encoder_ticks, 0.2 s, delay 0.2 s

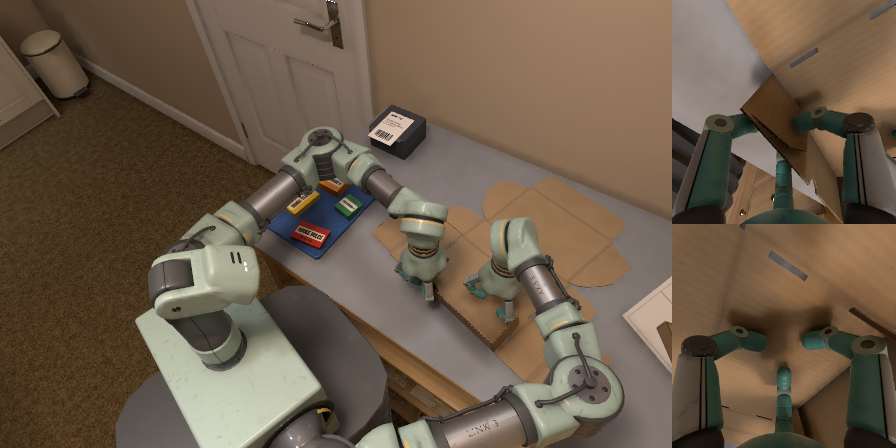R joints 88 25 -91 90 -125 105 32, 533 -102 6, 0 2 -100, -100 1 0, 43, tips 0 -29 133, 26 15 135, -26 15 133. L joints 89 17 -88 108 -127 112 54, 430 17 38, 0 0 -100, 100 0 0, 13, tips 0 19 133, 10 -6 132, -10 -6 132. Torso joints 243. Base. Camera 62 -367 978, 27 55 -79, 79 -59 -14
3048,2335,1011,3073,627,3242,2414,43,0,-29,133,26,15,135,-26,15,133,3065,2242,1050,3273,602,3328,2658,13,0,19,133,10,-6,132,-10,-6,132,243,0,0,2048

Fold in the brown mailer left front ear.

3050,2334,1011,3072,628,3244,2413,45,0,-29,133,31,16,136,-25,14,133,3065,2243,1050,3274,602,3328,2659,11,0,18,132,10,-5,132,-10,-5,132,243,0,0,2048
